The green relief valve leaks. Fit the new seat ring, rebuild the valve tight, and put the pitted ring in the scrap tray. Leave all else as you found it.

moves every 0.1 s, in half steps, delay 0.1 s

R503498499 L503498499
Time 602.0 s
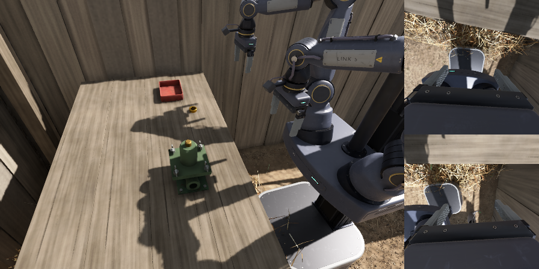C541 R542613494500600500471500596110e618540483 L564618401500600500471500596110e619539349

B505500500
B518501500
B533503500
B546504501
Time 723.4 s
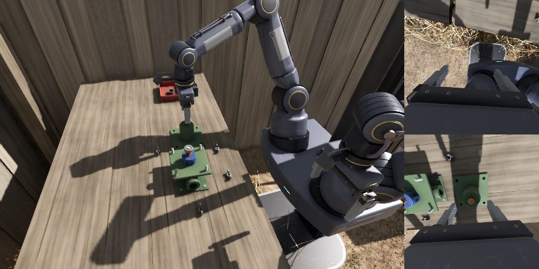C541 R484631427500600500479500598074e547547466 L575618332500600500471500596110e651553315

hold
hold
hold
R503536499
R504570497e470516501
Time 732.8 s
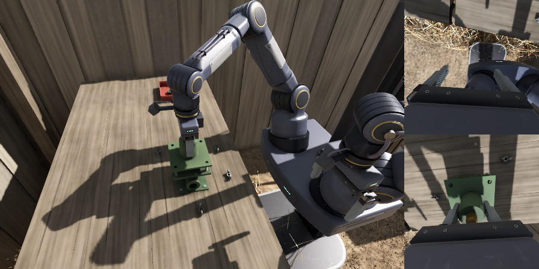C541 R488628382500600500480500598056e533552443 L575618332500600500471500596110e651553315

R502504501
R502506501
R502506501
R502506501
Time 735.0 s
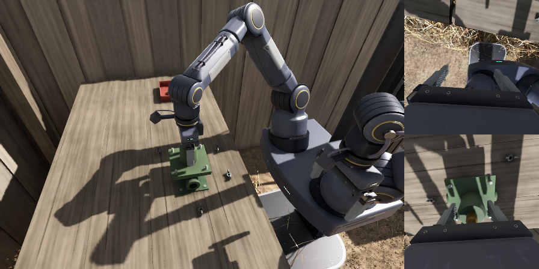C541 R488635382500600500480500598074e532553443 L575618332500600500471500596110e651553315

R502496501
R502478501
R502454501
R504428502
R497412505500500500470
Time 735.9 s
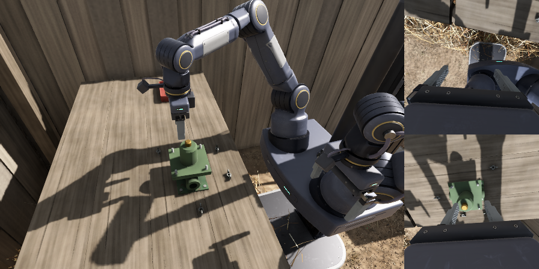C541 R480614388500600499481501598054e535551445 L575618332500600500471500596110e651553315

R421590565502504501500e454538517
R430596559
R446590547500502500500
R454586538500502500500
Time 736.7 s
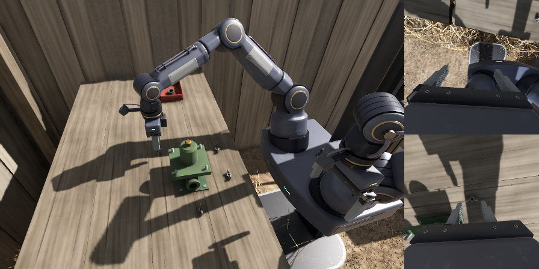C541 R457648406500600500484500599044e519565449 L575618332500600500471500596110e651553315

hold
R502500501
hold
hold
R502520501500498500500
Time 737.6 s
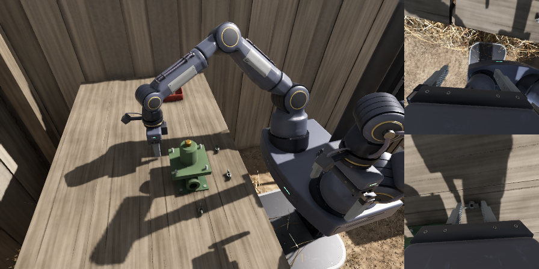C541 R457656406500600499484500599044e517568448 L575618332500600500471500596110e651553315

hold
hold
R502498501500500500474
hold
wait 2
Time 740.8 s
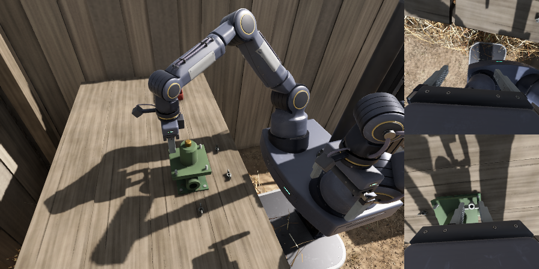C541 R474637391500600500480500598033e526557445 L575618332500600500471500596110e651553315

hold
R501500503
R501504503
R502508501
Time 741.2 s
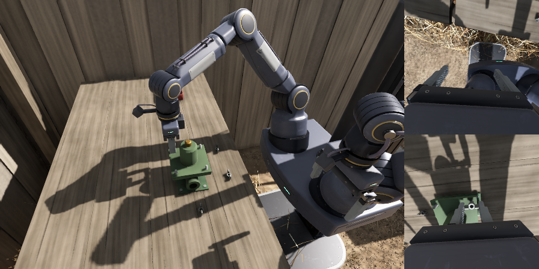C541 R474637391500600500480500598033e526557445 L575618332500600500471500596110e651553315

R502510501
R500508500
hold
R502500501
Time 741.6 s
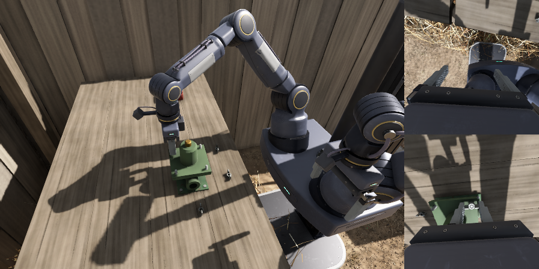C541 R474639391500600500480500598033e526558445 L575618332500600500471500596110e651553315

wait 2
R502500501499544502500
R502500501499588502500
R502500501500602500500
R502500501500598500511
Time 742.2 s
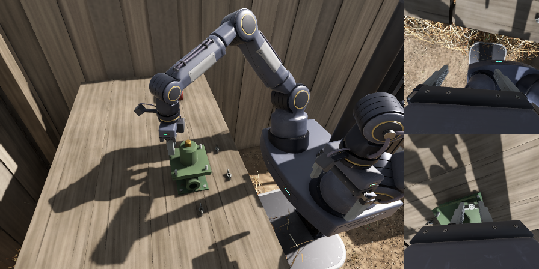C541 R474639391500600500512500599033e527557443 L575618332500600500471500596110e651553315

R502500501499558502500
R502500501499522502500
hold
R502498501500500500500
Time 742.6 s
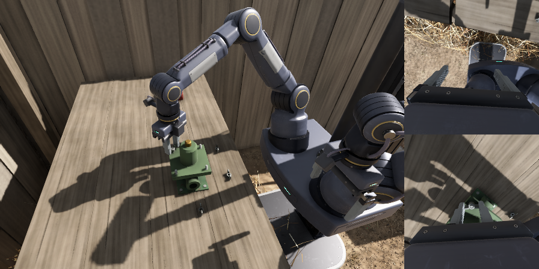C541 R474639391500600500555500583040e529555441 L575618332500600500471500596110e651553315

hold
R500498500500492500500
R502498501500456500500
R502498501500418500500
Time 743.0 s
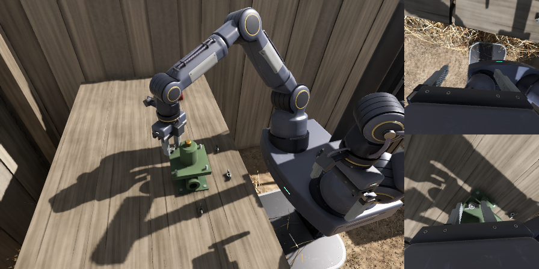C541 R474639391500600500554500584044e529555440 L575618332500600500471500596110e651553315

R501498503500400500500e484512523
R500498504500394500500
R492500503500398500500
R483500498500398500500
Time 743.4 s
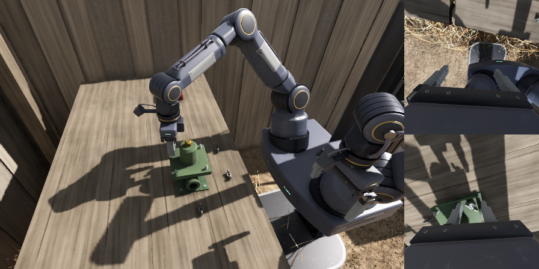C541 R474639391500600500487500599044e526557445 L575618332500600500471500596110e651553315

R474500489500396500500
R467498486500404500500
R464498500500440500500
R467498522500478500500
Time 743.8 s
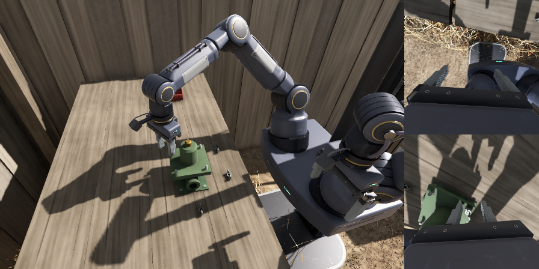C541 R468639389500600500423500563044e521563445 L575618332500600500471500596110e651553315

R482498540
R504500551
R528500547
R541500534
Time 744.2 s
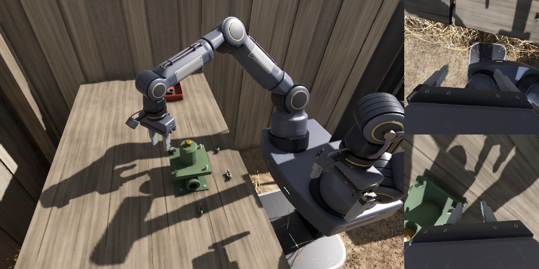C541 R464639396500600500417500555044e520564449 L575618332500600500471500596110e651553315

R544498506
R537498480
R521498459e493504483
R499498448e479518470
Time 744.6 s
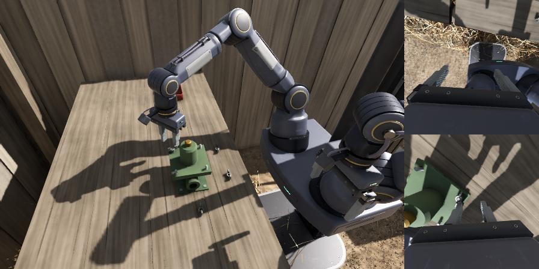C541 R472639398500600500417500556043e525559452 L575618332500600500471500596110e651553315

R475500456
R460500469
R458498499
R468498524499500502500
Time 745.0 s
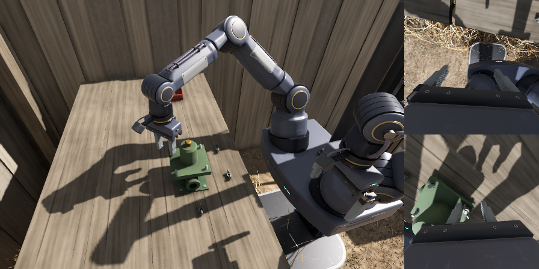C541 R468639389500600500417500555044e520564445 L575618332500600500471500596110e651553315

R488498546
R510500552
R532500543
R545500527
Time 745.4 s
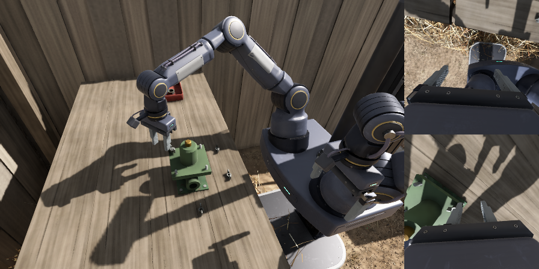C541 R464639396500600500417500555044e520564449 L575618332500600500471500596110e651553315

R546498498
R533498474
R512498457
R490498448
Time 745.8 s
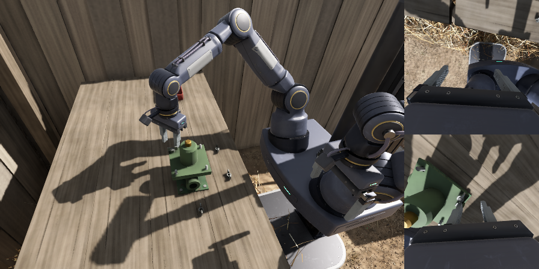C541 R472639398499600500417500556043e525559452 L575618332500600500471500596110e651553315

R470500458
R457500479
R460500509
R471498530
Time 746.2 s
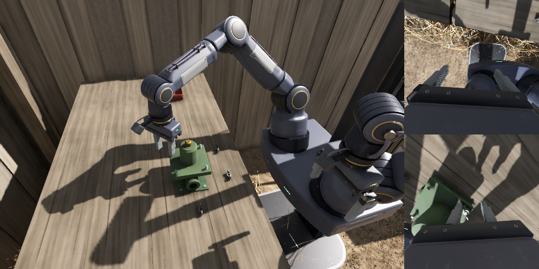C541 R467639390500600500417500555044e520564445 L575618332500600500471500596110e651553315

R493498546
R516498553
R538498541e524478541
R547500521
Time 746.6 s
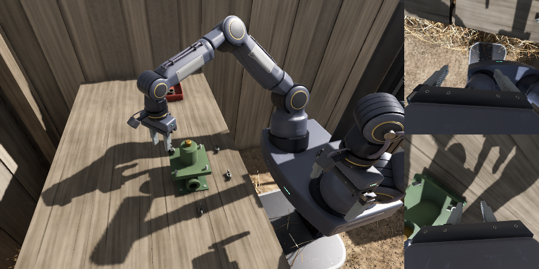C541 R465639397500600499417500555044e521563450 L575618332500600500471500596110e651553315

R542500492
R529498468
R508498453
R488498452
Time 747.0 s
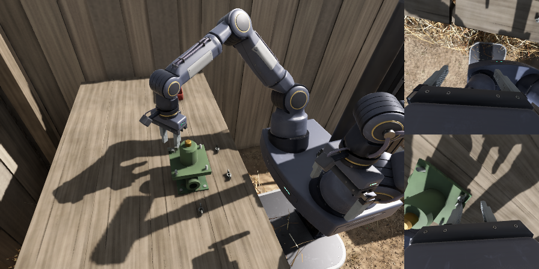C541 R472640397499600500417499556043e524560452 L575618332500600500471500596110e651553315

R486498466
hold
hold
hold
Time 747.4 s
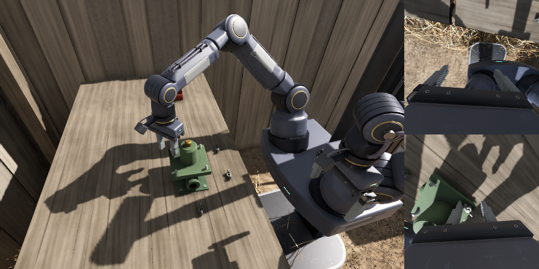C541 R470640390500600500417500555044e521562447 L575618332500600500471500596110e651553315

R481500497
R462500496
R462500514
R476500535
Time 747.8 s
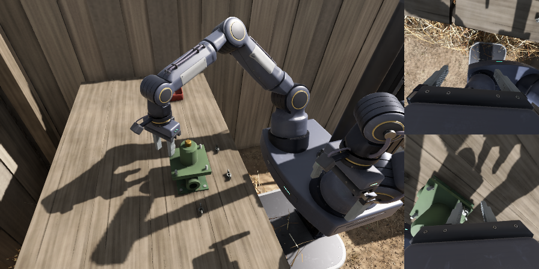C541 R466640389500600500417500555044e519565445 L575618332500600500471500596110e651553315

R500498549
R523498552
R540500536
R547500514
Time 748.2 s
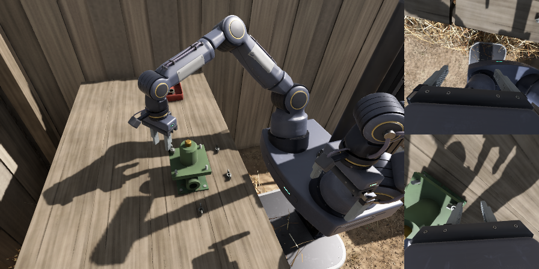C541 R465640398499600500417500556044e521563451 L575618332500600500471500596110e651553315

R538498486
R529498465
R524498465
R521498477
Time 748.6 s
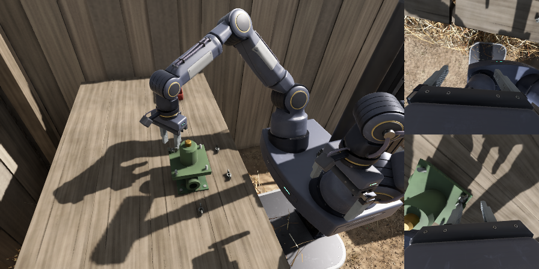C541 R473640396499600500417499556044e525560452 L575618332500600500471500596110e651553315

R507498481
R494498481500500500460
R490500488500500500460
R496500496500500500460
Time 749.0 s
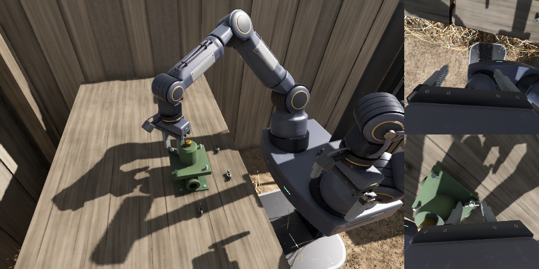C541 R474640391500600500417500555044e524560449 L575618332500600500471500596110e651553315

hold
R502498501500500500466
hold
R501498503500508500500
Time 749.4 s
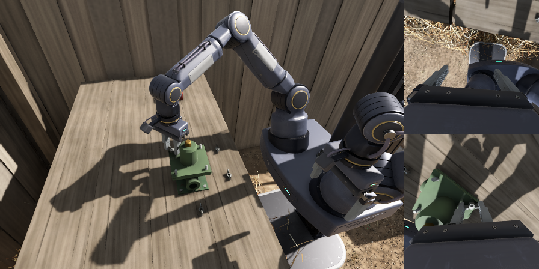C541 R474640391500600500417500555033e523561448 L575618332500600500471500596110e651553315

R501498503500544500500e501498498
R502498501500584500500
R502498501500604500500
R502498501500604500500
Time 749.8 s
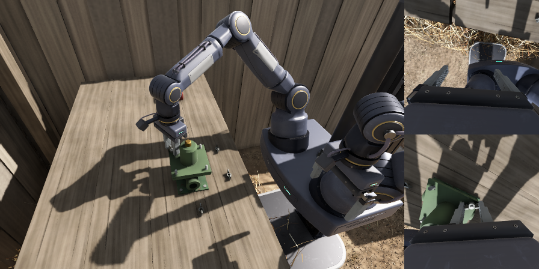C541 R474640391500600500447500585033e525559446 L575618332500600500471500596110e651553315

R502498501500580500500
R502498501500552500500
R502498501500542500500
R502498501500538500500
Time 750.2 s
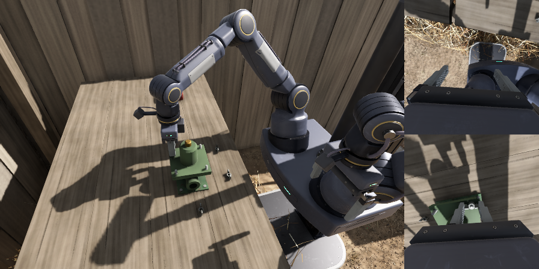C541 R474640391500600500494500600033e526558444 L575618332500600500471500596110e651553315

R502498501499526502500
hold
hold
R502498501500502500511
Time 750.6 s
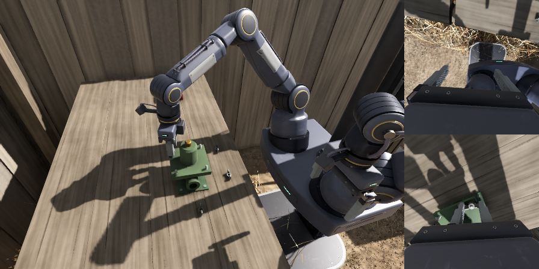C541 R474640391499600500512500599033e527557443 L575618332500600500471500596110e651553315

hold
hold
hold
R502496501
